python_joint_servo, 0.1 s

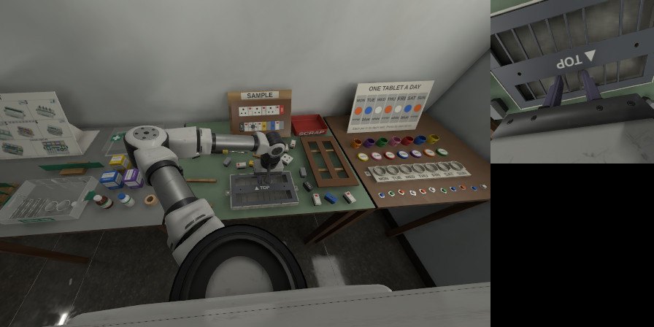R joints -41 93 106 122 95 78 98, 616 -118 33, -2 5 -100, 0 100 5, 36. Torso joints 666. Base. Head -4 53. Camera 244 -6 650, 61 -5 -79, -8 -100 0
arm.servo_j([-0.707, 1.619, 1.853, 2.124, 1.664, 1.360, 1.717])
arm.gripper.move(0.036)
torso.move(0.666)
base.move(0.000, 0.000, 0.000)
head.move(-0.076, 0.917)

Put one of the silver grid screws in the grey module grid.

arm.servo_j([-0.713, 1.626, 1.840, 2.130, 1.651, 1.363, 1.720])
head.move(-0.079, 0.917)
